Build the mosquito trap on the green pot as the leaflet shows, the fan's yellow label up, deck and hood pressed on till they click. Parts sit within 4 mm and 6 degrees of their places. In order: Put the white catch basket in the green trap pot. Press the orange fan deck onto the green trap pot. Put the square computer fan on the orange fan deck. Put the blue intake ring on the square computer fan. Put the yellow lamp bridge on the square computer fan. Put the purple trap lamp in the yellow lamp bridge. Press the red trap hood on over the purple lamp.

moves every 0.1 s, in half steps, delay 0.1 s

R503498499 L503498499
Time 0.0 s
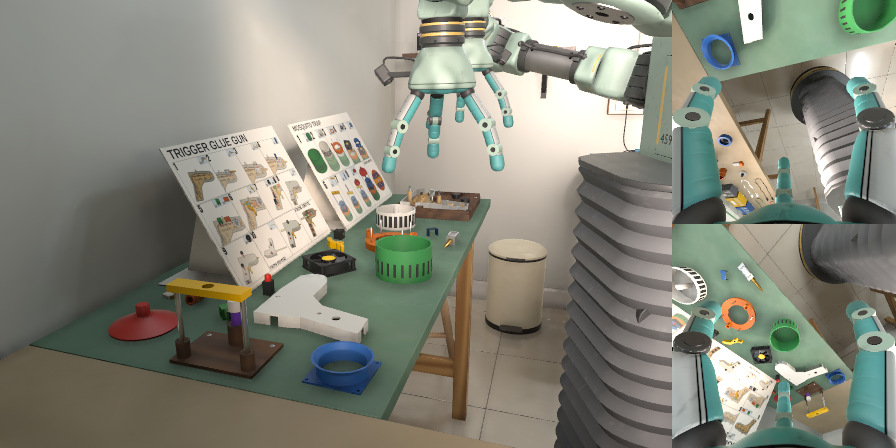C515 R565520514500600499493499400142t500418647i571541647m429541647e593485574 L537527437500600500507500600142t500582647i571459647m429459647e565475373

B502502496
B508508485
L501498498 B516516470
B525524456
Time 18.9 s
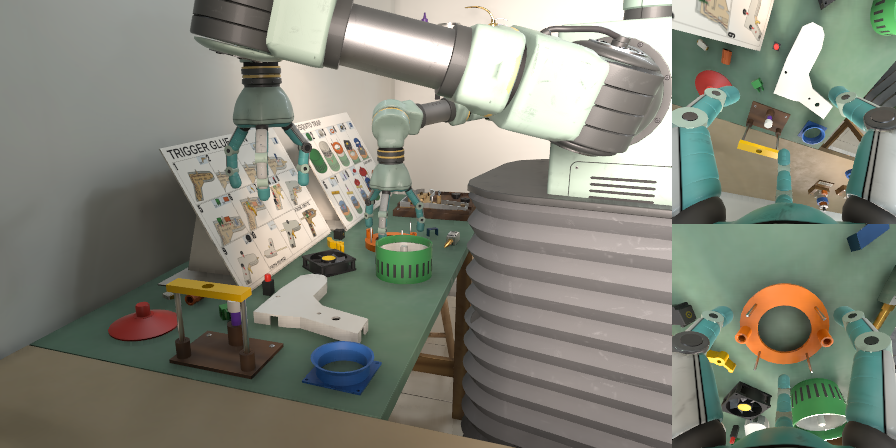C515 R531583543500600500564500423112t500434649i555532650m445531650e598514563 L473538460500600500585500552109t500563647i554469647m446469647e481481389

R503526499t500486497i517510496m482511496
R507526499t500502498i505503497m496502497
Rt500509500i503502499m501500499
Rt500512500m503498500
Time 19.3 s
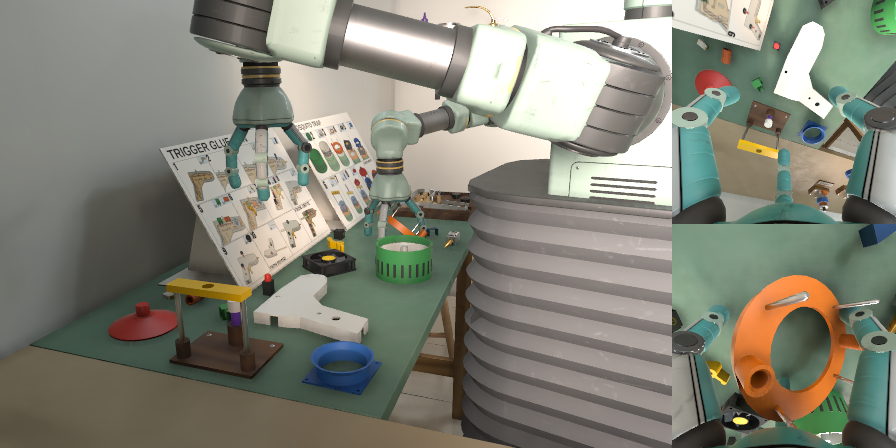C515 R531588542501600501564500423131t500427647i565537646m437537647e597517562 L473538459500600500585500552109t500563647i554469647m446469647e481481389

Rt500507500m504498500
Rt500501500
Rt500497500
Rt500497500m503498500
Rt500499500m504498500
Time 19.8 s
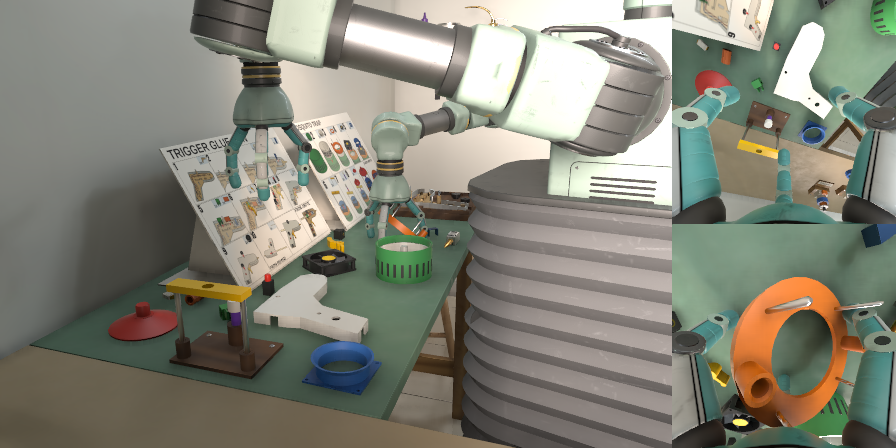C515 R531589543501600501564500423122t500436647i567539646m443533647e597517562 L473538460500600500585500552109t500563647i554469647m446469647e481481389

R503500499499500502500t500501500m504498500
Rm504498500
Ri498499501m504498500
Rm504498500
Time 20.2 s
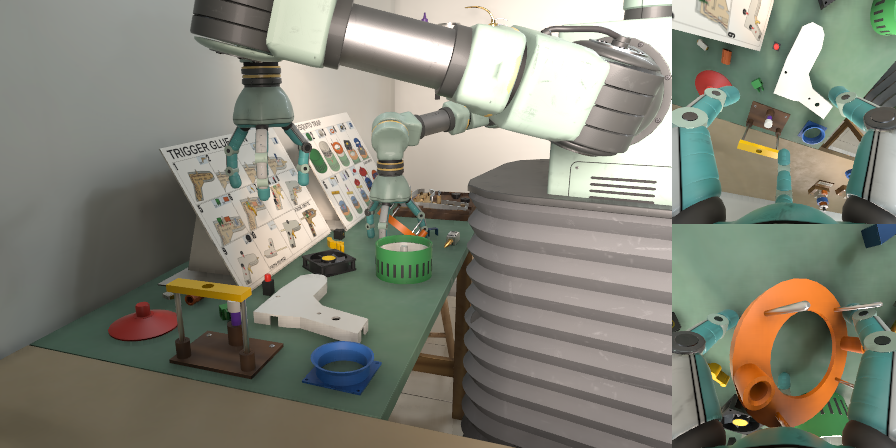C515 R531589543501600500564500423119t500436647i567539646m447531647e597517562 L473538460500600500585500552109t500563647i554469647m446469647e481481389

Rt500496500m504497500
Rm504497500
Rm504497500
Rm504498500
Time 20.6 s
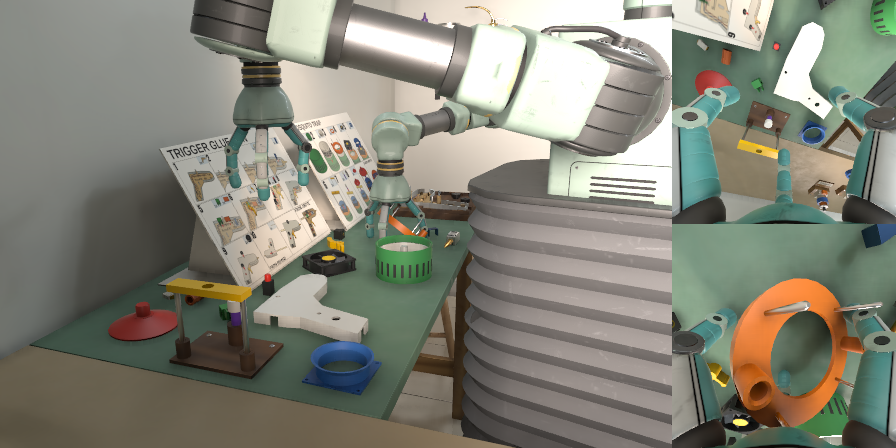C515 R531589543501600500564500423117t500434647i567539646m451528647e597517562 L473538460500600500585500552109t500563647i554469647m446469647e481481389

Rm504498500
Rm504498500
Rm504498500
Rm504497500
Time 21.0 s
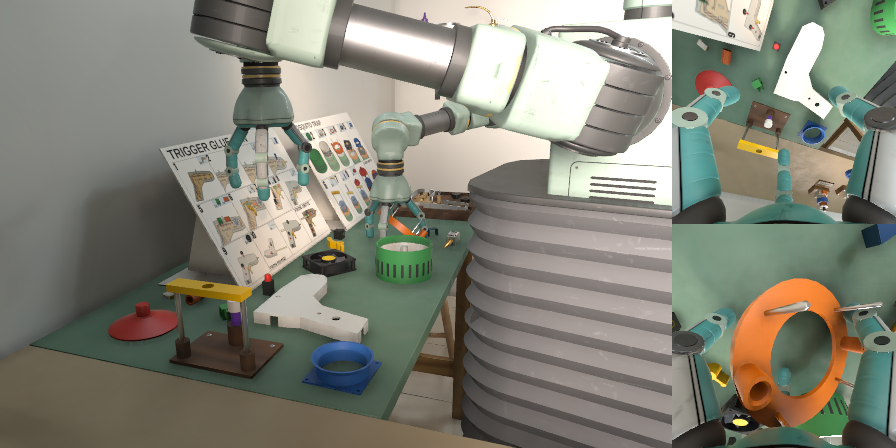C515 R531589543501600500564500423114t500433647i567539646m456525647e597517562 L473538460500600500585500552109t500563647i554469647m446469647e481481389

Rm504497500
Rm504497500
Rm504498500
Rm505498500
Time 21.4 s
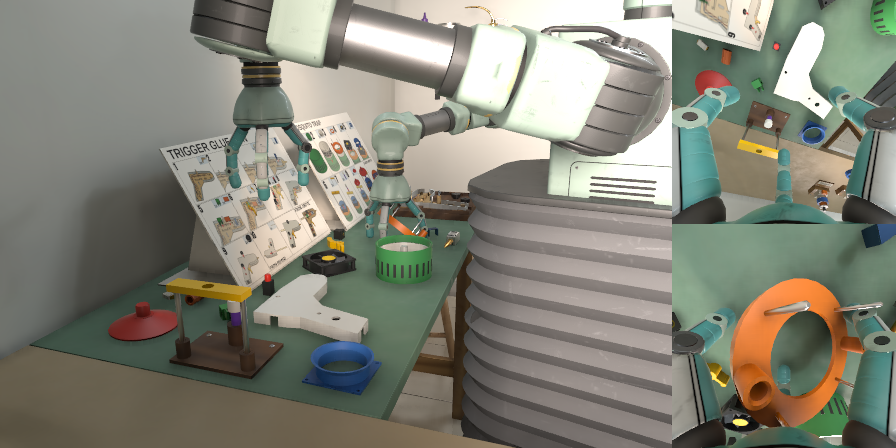C515 R531589543501600500564500423111t500433647i567539646m461522647e597517562 L473538460500600500585500552109t500563647i554469647m446469647e481481389

Rm505498500
Rm505497500
Rm504497500
Rm505497500
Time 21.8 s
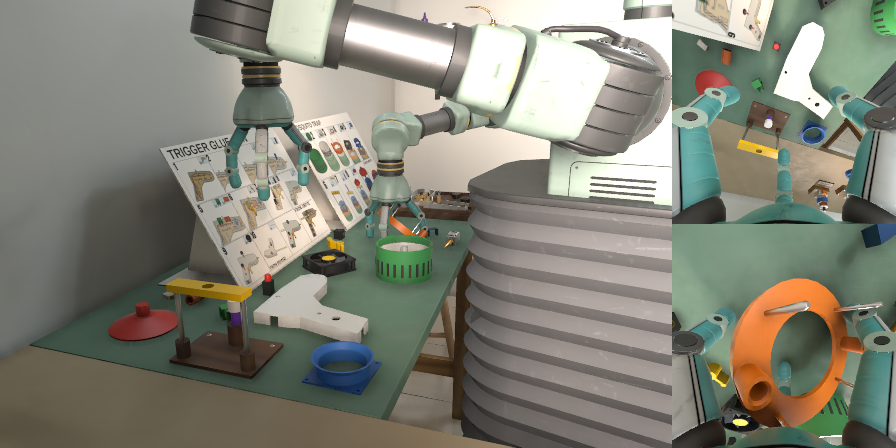C515 R531589543501600500564500423107t500433647i567539646m466520647e597517562 L473538460500600500585500552109t500563647i554469647m446469647e481481389

Rm505497500
Rm505497500
Rm505497500
Rm505497500
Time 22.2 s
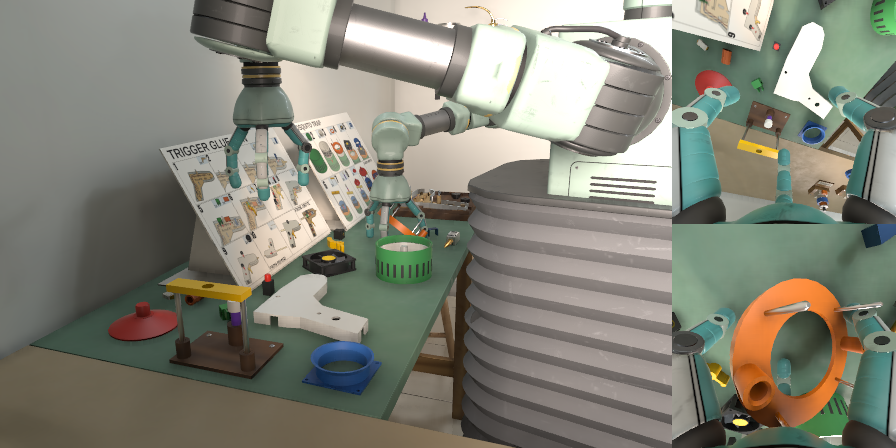C515 R531589543501600500564500423103t500432647i567539646m471517647e597517562 L473538460500600500585500552109t500563647i554469647m446469647e481481389

Rm505497500
Rm505497500
Rm505497500
Rm505497500
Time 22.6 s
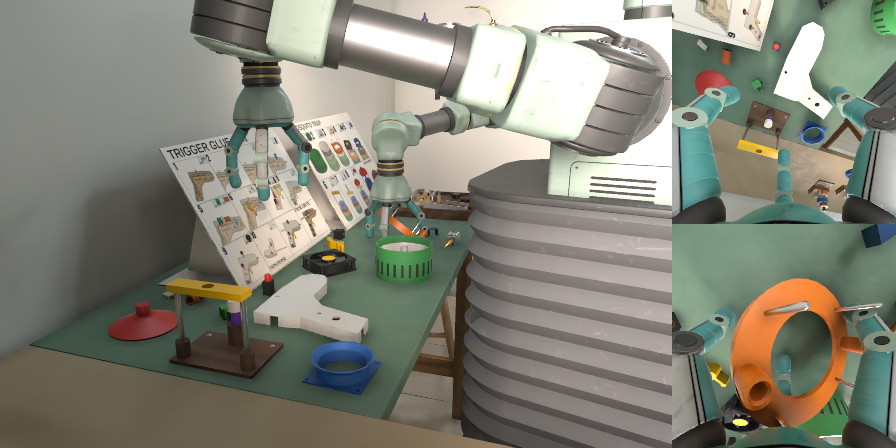C515 R531589543501600500564500423098t500432647i567539646m477513647e597517562 L473538460500600500585500552109t500563647i554469647m446469647e481481389

Rm505497500
Rm505497500
Rm505497500
Rt500512500i493496503m505497498
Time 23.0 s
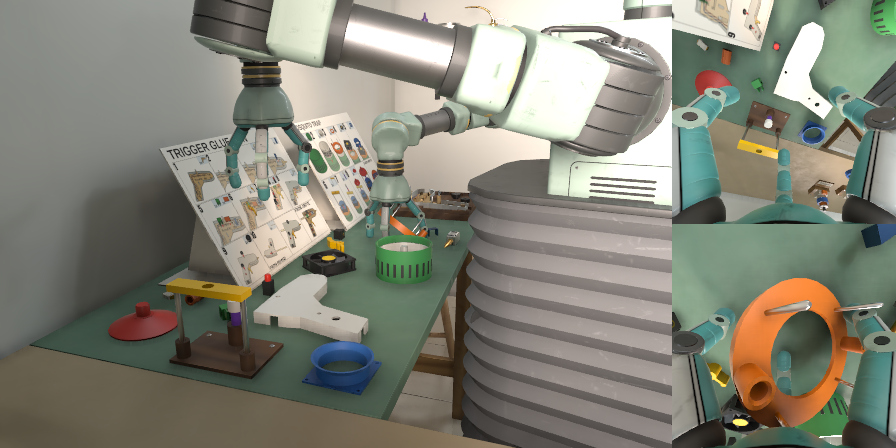C515 R531589543501600500564500423095t500432647i567539646m482510647e597517562 L473538460500600500585500552109t500563647i554469647m446469647e481481389

Rt500525499i475486504m518490489
Rt500538495i455474501m530483476
Rt500540490i441466493m535481467
R500504500t500527492i444469492m526488477
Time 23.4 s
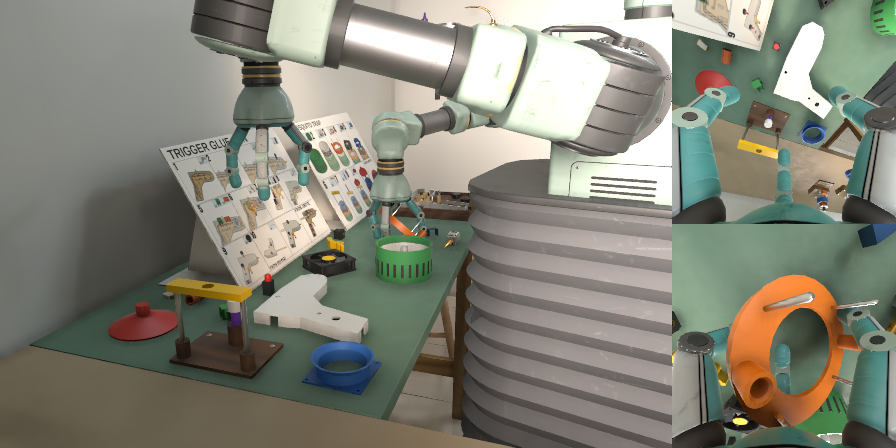C515 R531588543501600500564500423065t500456646i563535647m495501639e597517562 L474538459499600500585500552109t500563647i554469647m446469647e481481389

Rt500511497i448474490m512496493
Rt500501501i454478489m500502506
Rm498503508
Rm501501502
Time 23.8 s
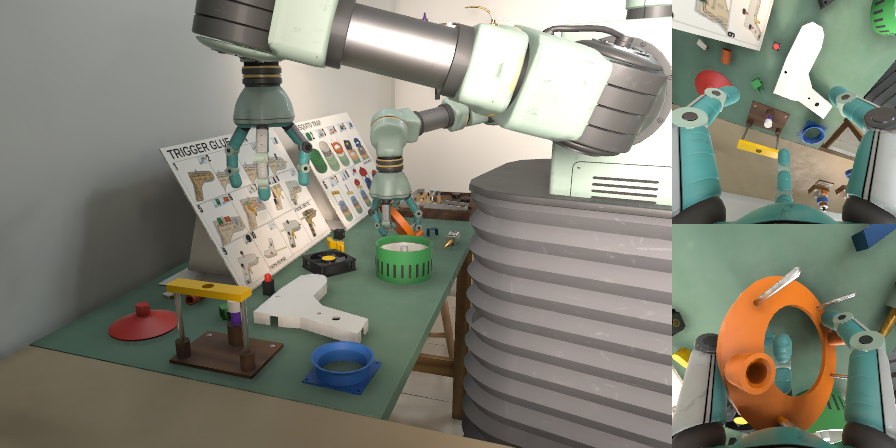C515 R531587543502600502564500423047t500477641i550526650m512491627e596516562 L474538459500600500585500552109t500563647i554469647m446469647e480481389

Rt500503500m505499496
Rm506498493
Rm505499494
Rt500503498m503500497
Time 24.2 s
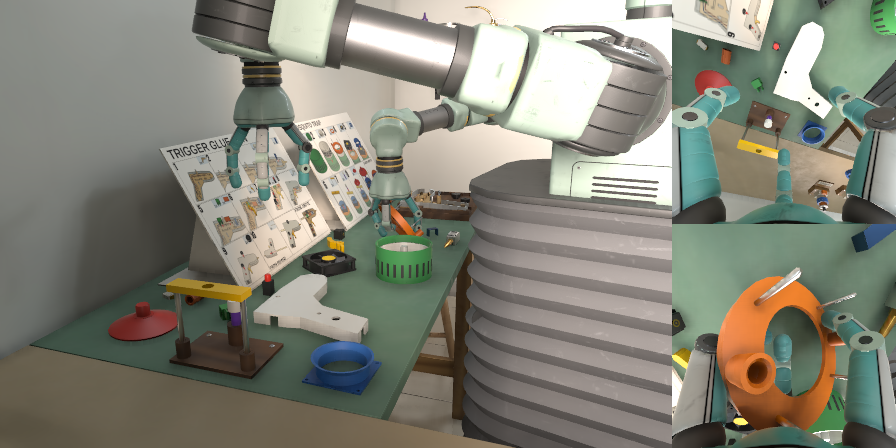C515 R531587543503600502564500423047t500476642i549526650m512491626e596515562 L474538459499600500585500552109t500563647i554469647m446469647e480481389

Rt500503499i466482495m502500500
R499510497t500501500i488494500m500500501
R499504497t500499501i500501500m499500500
R501500498t500498501i501501500m498501500
R503496499t500476503i512508501m483510508
